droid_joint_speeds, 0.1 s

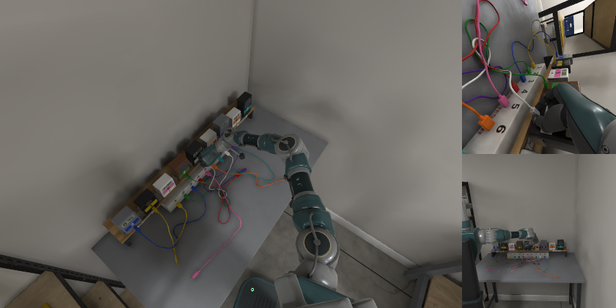R joints 73 69 -107 56 -11 47 31, 580 -488 122, 59 -10 -80, 19 98 2, 0, tips 15 39 124, 18 61 126, 7 45 63, -10 43 56, -22 42 51. Torso joints 814. Base. Camera 218 24 1119, 21 -51 -83, -92 -39 0

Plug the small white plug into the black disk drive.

[0.00, 0.00, 0.00, 0.00, 0.00, 0.00, 0.00, 1.00, 0.000, 0.000, 0.000, 0.000, 0.000, 0.000, 0.000, 0.000, 0.000, 0.000, 0.000, 0.000, 0.000, 0.000, 0.000, 0.000, 0.000, 0.000, 0.00]
